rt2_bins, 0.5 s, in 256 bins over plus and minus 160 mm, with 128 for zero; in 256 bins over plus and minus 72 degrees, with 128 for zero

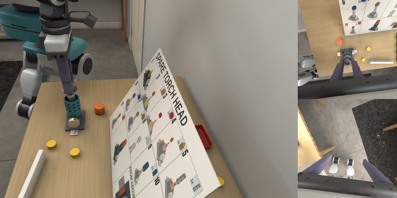R 439 -29 279, 0 0 -100, 0 -100 0, 128. L 439 458 150, 0 0 -100, 88 48 0, 28. Base. Camera 880 829 547, -75 -21 -63, -32 95 6

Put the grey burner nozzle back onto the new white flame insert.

0 128 128 128 128 128 128 0 128 128 123 128 128 128 255 128 128 128
